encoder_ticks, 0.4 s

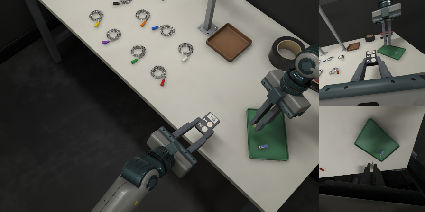R joints 20 92 -29 92 114 -77 105, 451 -594 97, 6 39 -92, -95 30 6, 11. L joints 69 -14 -88 66 -92 24 -26, 548 -464 115, 2 -91 -40, -100 1 -7, 39. Torso joints 670. Camera 345 -110 1019, 33 -31 -89, -69 -73 -1
2273,3090,1720,3100,3347,1169,3245,11,2837,1884,1051,2797,1006,2317,1752,39,670

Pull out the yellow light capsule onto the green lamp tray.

2233,3131,1703,3229,3141,1193,3467,0,2837,1884,1051,2797,1005,2317,1752,0,670
